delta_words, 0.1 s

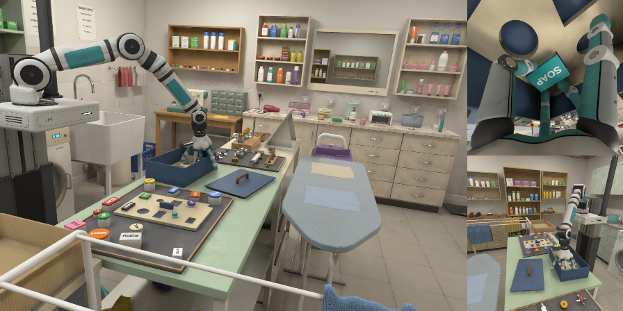R -126 474 1530, 8 97 24, 38 -25 89, 50, tips 0 -35 147, 97 -32 142, 19 26 146, -19 26 146, -89 -29 145. Base. Camera 519, 2 27 96, 100 -7 0

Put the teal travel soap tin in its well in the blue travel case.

R up 3 open 10t500496500i508497494m504505500r496505500l488496493 B500500500
